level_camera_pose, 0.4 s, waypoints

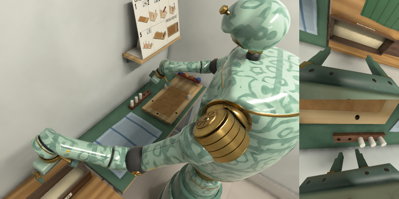R 39 776 1007, -49 85 18, -34 0 -94, 37. L -325 702 366, -22 97 13, -49 1 -87, 110. Base. Camera 882, 4 67 74, 100 -6 0
R510694502451585518466500406037 L419676342478597513451501413110 B500500500

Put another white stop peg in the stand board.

R497699493451585518466500406037
